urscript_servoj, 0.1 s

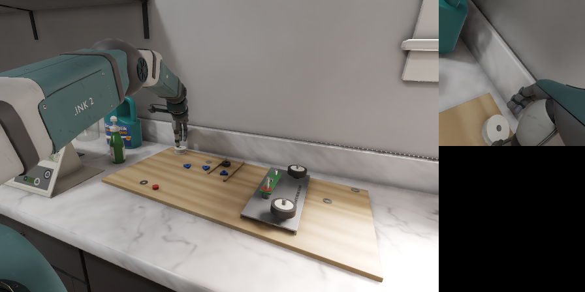R joints -31 69 40 35 0, 731 419 61, -1 0 -100, 86 51 -1, 59, tips 15 10 124, 24 84 125, 6 84 125. Torso joints 689. Base. Camera 103 -232 362, 76 55 -34, 60 -80 3
servoj([-0.5387, 1.1966, 0.6982, 0.6066, 0.0012])
rq_move(99)
set_thumb([0.015, 0.010, 0.124])
set_index([0.024, 0.084, 0.125])
set_middle([0.006, 0.084, 0.125])
set_torso([0.689])
set_base([0.000, 0.000, 0.0000])

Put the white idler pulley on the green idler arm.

servoj([-0.5391, 1.1997, 0.7032, 0.5949, 0.0021])
rq_move(98)
set_base([0.000, 0.000, 0.0002])
